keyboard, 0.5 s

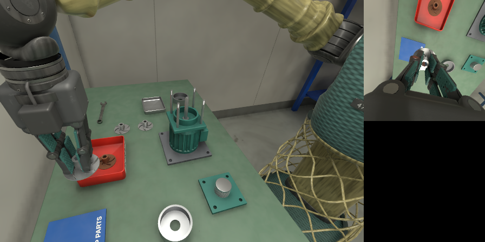R -176 249 209, 0 100 0, 96 0 27, 15. Camera 1234, 3 61 79, 100 -5 0

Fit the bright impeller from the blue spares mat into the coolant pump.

> d78 r36 w99 q1 x15
